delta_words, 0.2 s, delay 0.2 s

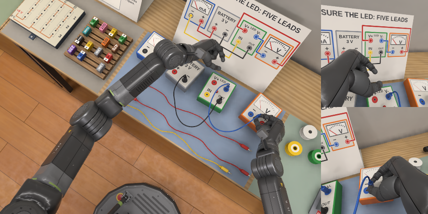R 334 972 225, -28 72 63, 91 -2 42, 0, tips 16 36 124, 16 57 126, 7 45 62, -10 44 55, -22 42 51. L 193 899 402, 63 71 -31, -45 0 -90, 10, tips 15 -29 124, 15 -64 125, 7 -43 74, -10 -40 66, -21 -39 60. Base. Camera 1873, -1 96 26, 100 1 0

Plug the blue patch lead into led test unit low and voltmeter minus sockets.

R left 9 down 2 away 20 open 1t502516495i502485494m500500500r500500500l500500501 L right 0 open 1t500501500i500500500m500500500r500500500l500500500 B500500500
